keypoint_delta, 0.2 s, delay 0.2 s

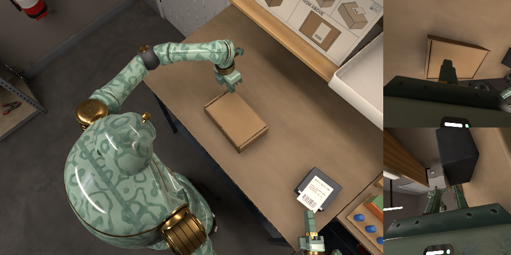R 283 1149 83, 0 -1 100, -2 100 1, 32. L 33 1075 556, 16 96 -21, 58 -26 -77, 0. Base. Camera 1225, -11 93 35, 99 12 0

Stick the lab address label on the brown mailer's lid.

R500501528500500500500500499 L500500500502499496497501503 B500500500
